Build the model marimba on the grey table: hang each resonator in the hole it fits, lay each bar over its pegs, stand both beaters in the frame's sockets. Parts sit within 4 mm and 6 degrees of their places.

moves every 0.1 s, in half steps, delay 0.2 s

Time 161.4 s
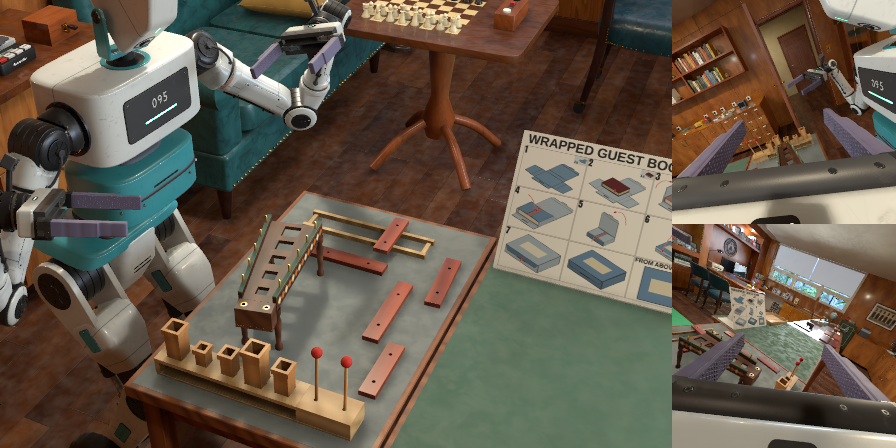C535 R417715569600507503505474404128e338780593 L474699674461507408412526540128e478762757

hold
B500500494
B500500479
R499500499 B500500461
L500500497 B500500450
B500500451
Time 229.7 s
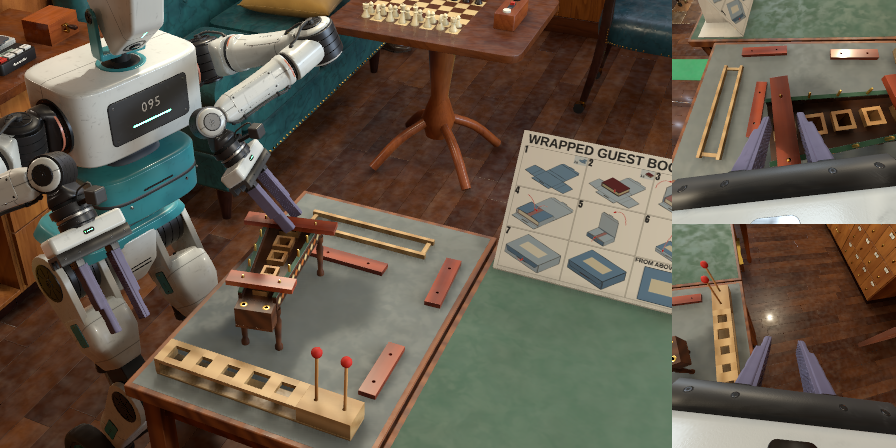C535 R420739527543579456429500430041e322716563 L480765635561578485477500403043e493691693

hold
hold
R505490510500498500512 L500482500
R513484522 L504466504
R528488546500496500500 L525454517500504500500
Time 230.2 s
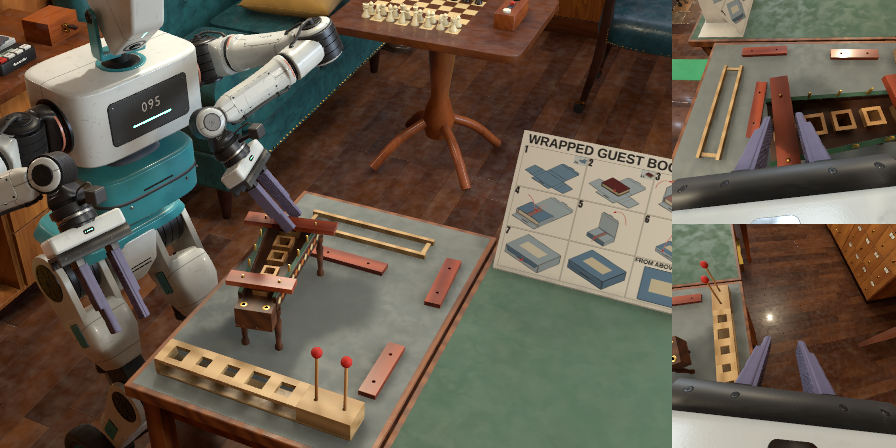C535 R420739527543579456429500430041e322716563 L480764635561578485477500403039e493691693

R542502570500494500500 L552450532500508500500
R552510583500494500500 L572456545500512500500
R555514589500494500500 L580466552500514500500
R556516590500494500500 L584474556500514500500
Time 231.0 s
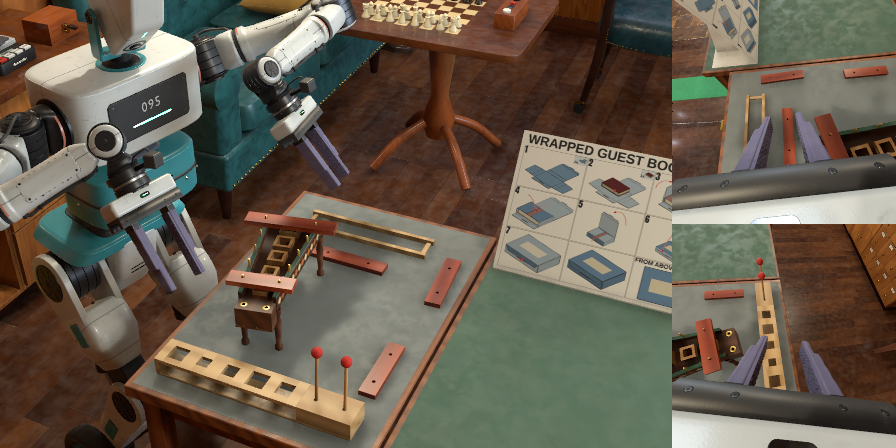C535 R439741559546579460435499424053e342716558 L506749652557579476462500408039e500689732

R555516592500492500500 L586480557500514500500
R556516590500494500500 L587480556500514500500
R554516590503494500500 L585478554501514499500
R554516590503492500500 L581480553501512499500
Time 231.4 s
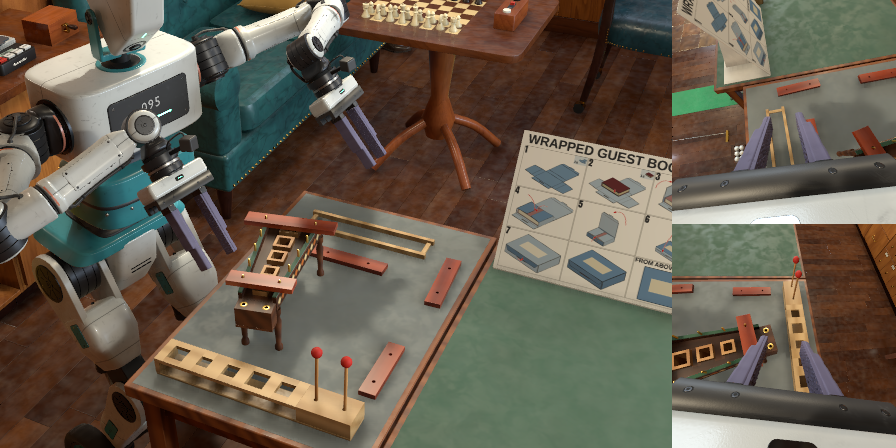C535 R451745579549579462440499420053e361716558 L525744664554579470452500412039e497697756

R554516590500492500500e588494533 L574482549500512500500
R555516592500492500500e583472539 L558486538500510500500e487508521
R555514592500492500500e579472543 L537492525500506497500e490512518
R555514589501492499500e578490551 L519496512e495510509
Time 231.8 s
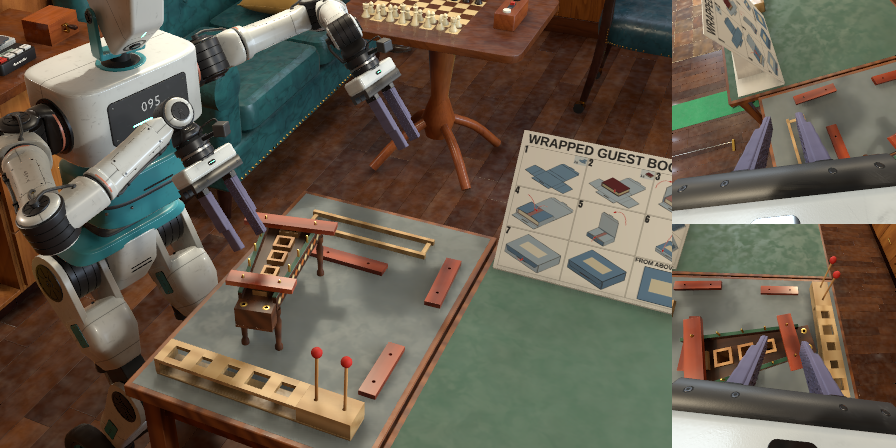C535 R463748598550579465444499417053e382716564 L542740675550579466444499417039e492703769

R554516590501492499500e574498555
R554516590501492499500e570500559 L500498500500500500500
R554516590500492500500
R554514590500492500500
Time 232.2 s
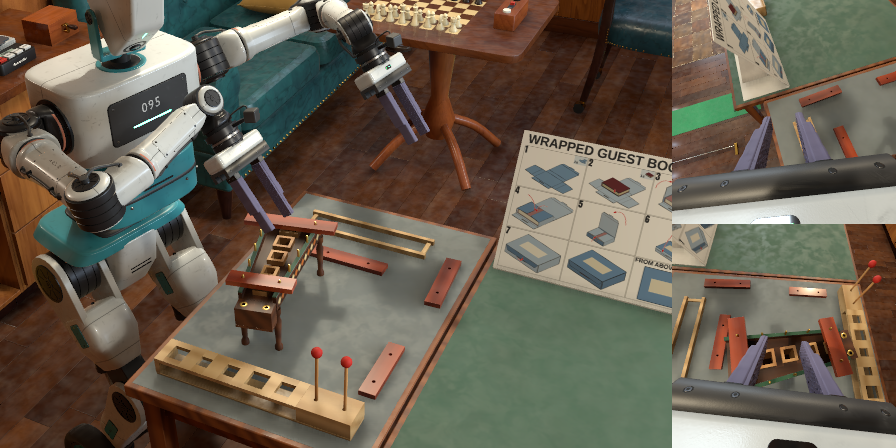C535 R475752618552579468448499414053e399712575 L546739677551579465442500418039e491705771

R554516590501492499500
R554516590501492499500
R551522588501492499500
R543546573501494499500
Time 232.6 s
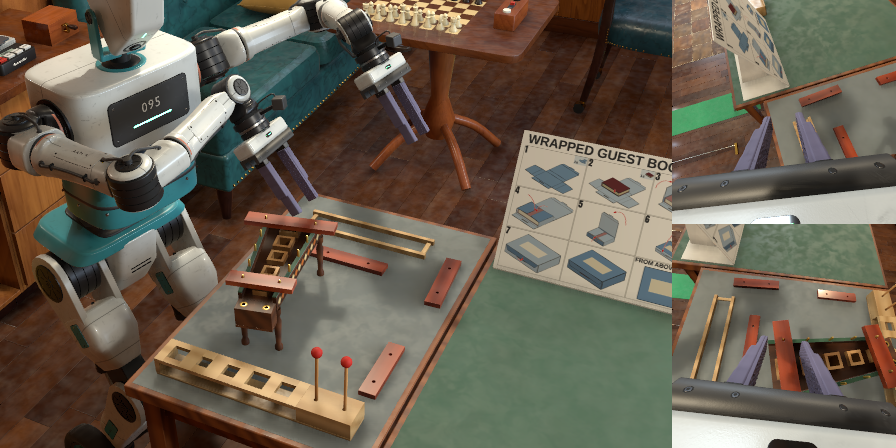C535 R487755638553579471453499412053e413712590 L545739677550579465442500418039e491705771

R531574552501496499500
R520590531501496499500
R511596518
R506594508
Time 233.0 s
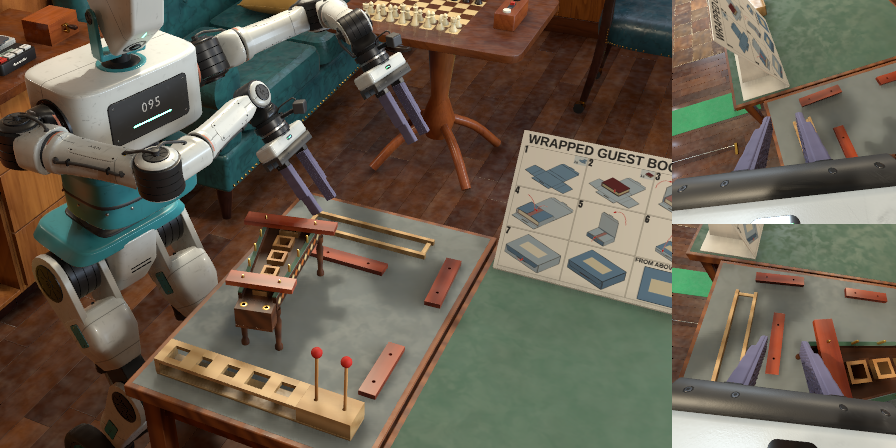C535 R496770652554579473456499410053e422719606 L545739677550579465442500418039e491705771

R503588505
R500568503
R500544500
R499522499
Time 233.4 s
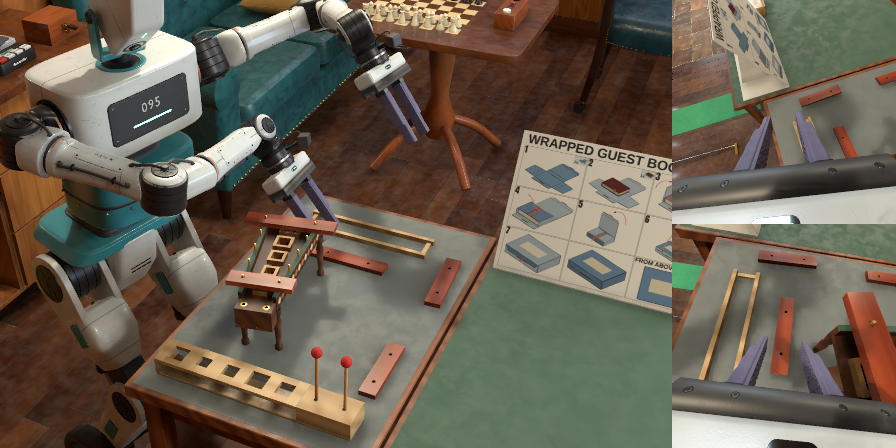C535 R497787654555579473456500410053e422726607 L545739677550579464442500418039e491705771

hold
hold
hold
R501508501
R501518501
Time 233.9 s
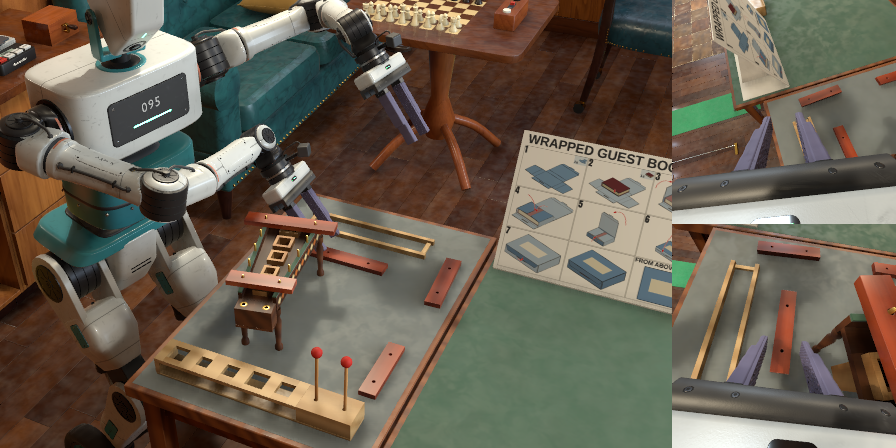C535 R497791654555579474456500410053e421729607 L545739677550579464442500418039e491705771

R500524500
R500524500
R500520500
R499516501500500500471
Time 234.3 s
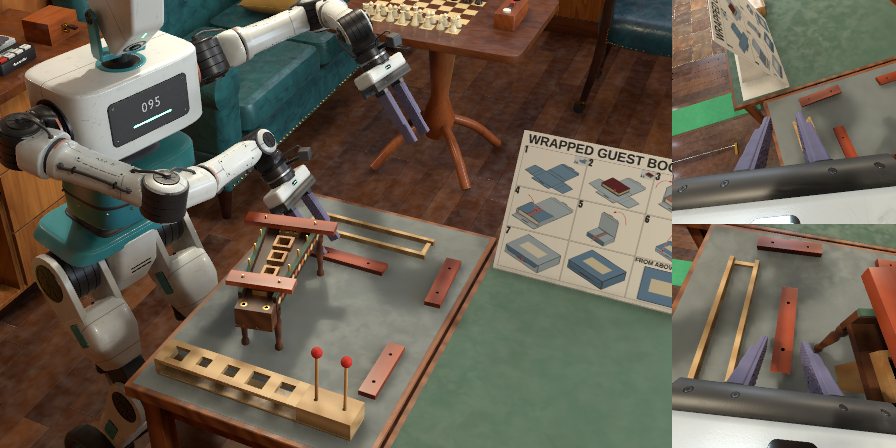C535 R497795654555579474457500410053e421732608 L545739677550579464442500418039e491705771

R500510500
hold
hold
R500500500
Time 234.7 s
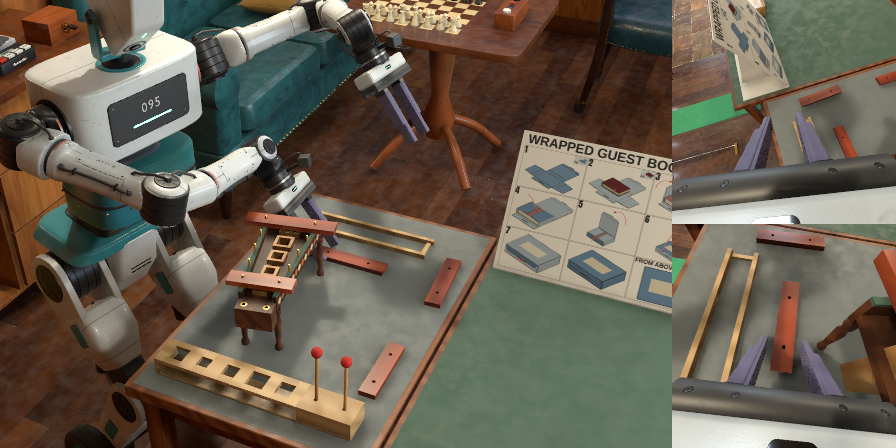C535 R497798654555579474456500410053e421733609 L545739677550579464442500418039e491705771

hold
hold
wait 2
R500486500
R500468500
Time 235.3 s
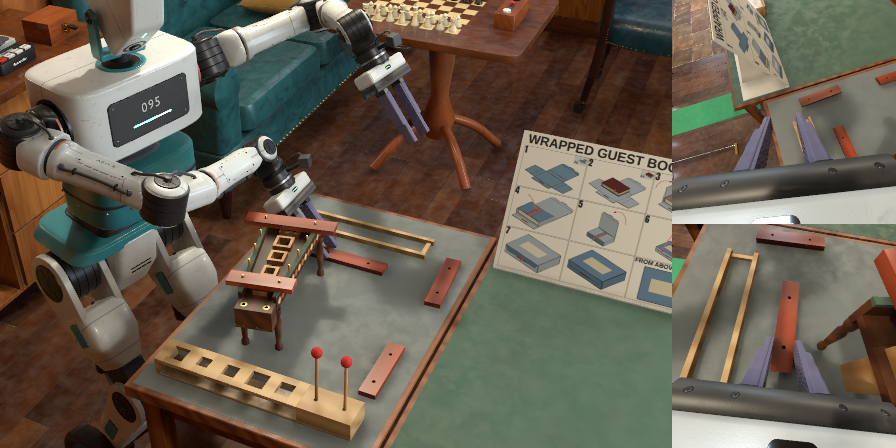C535 R497798654555579474457500410033e421733609 L545739677550579464442500418039e491705771

R499444499
R497424497
R494410495500498500500
R491404492
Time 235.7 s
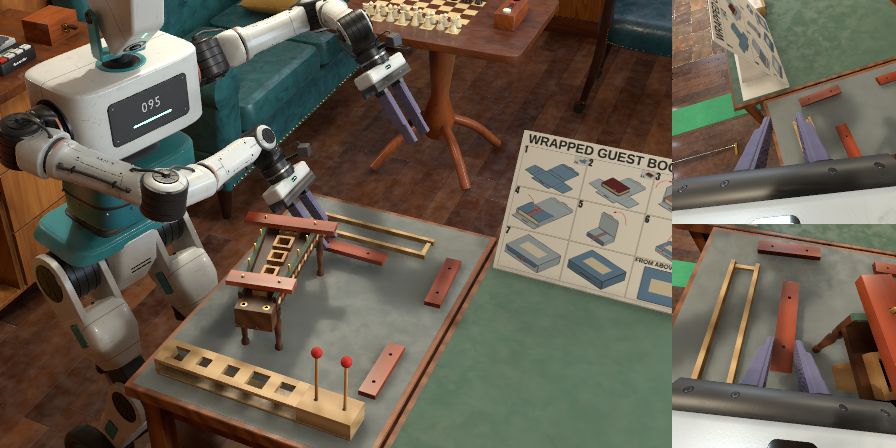C535 R497789654555579474457500410033e421730608 L545739677550579464442500418039e491705771

R485404487500496500500
R478406480499496501500
R466414470499494501500
R455428460500492500500
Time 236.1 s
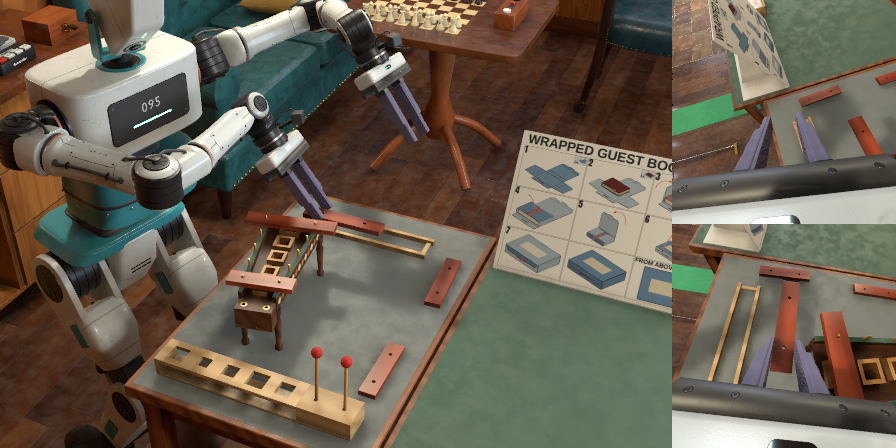C535 R493765651555580475459500409033e420717601 L545739677550579464442500418039e491705771

R443452450499490499500
R433474440497488500500
R428494439499488501500
R431508442500488503500
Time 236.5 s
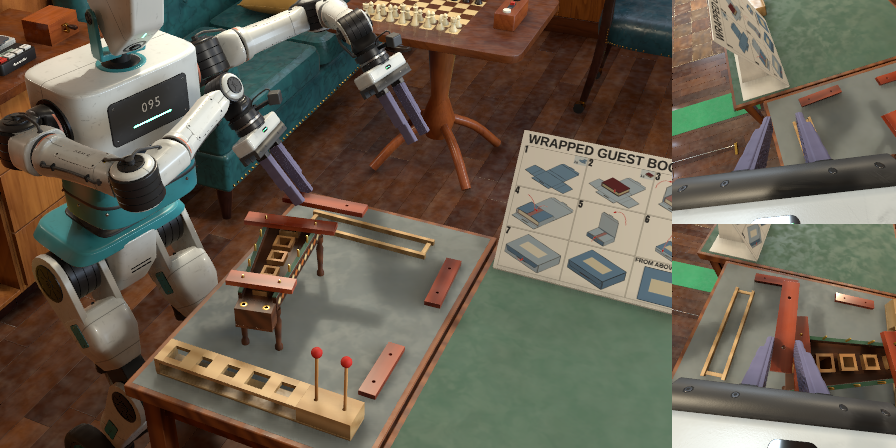C535 R483754642557579479465500406033e414713591 L545739677550579464442500418039e491705771

R437516447500490503500
R446518452499490501500
R461520466
R476520479500496500500
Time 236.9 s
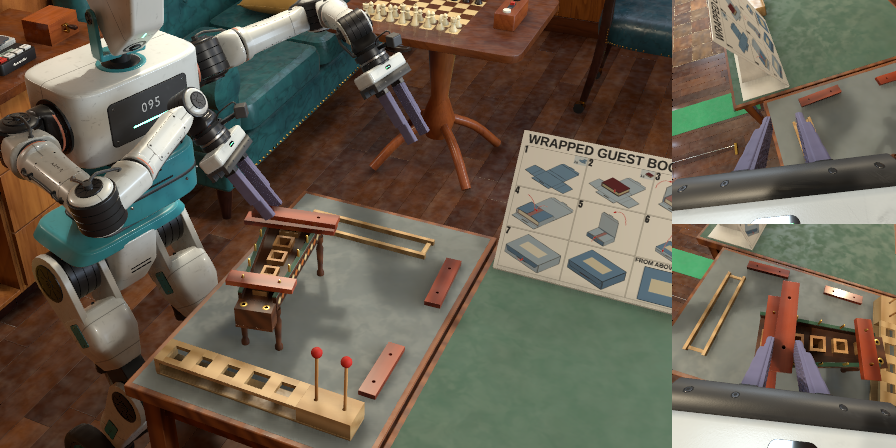C535 R469755630559579484474500403033e400715575 L545739677550579464442500418039e491705771

R490514491
hold
hold
hold
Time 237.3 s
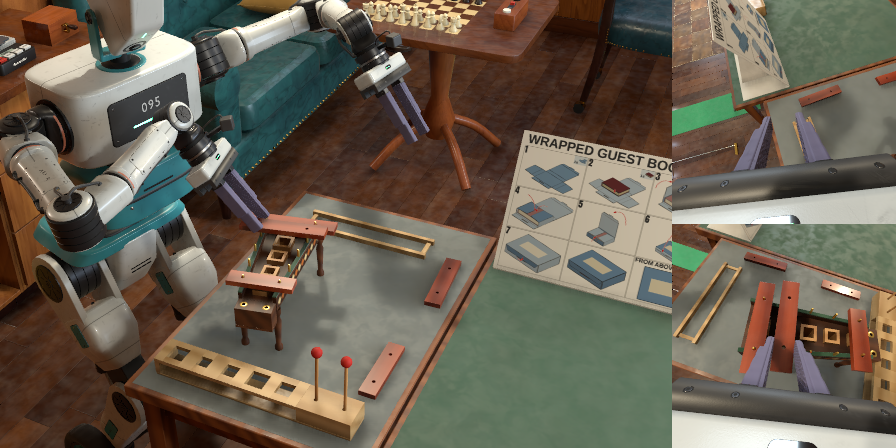C535 R464759626559579485477499403033e391718569 L545739677550579464442500418039e491705771

hold
R499500501
R499502501501502501500
R500506500
R500510500500500500500
